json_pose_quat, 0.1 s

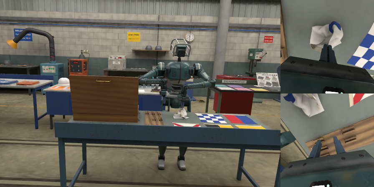R 420 -193 156, 0 8 -100, 98 -17 -1, 41. L 393 -2 104, -5 -1 -100, -2 100 -1, 3. Base. Camera 2496 -443 663, -98 0 -20, -1 100 3
{"right": {"position": [0.420, -0.193, 0.156], "rotation": [0.029, -0.765, -0.642, -0.028], "gripper": 0.041}, "left": {"position": [0.393, -0.002, 0.104], "rotation": [0.024, 0.009, -1.000, 0.007], "gripper": 0.003}, "base": [0.000, 0.000, 0.000]}

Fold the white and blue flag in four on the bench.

{"left": {"position": [0.374, -0.001, 0.102], "rotation": [0.020, 0.026, -0.999, 0.005], "gripper": 0.005}}
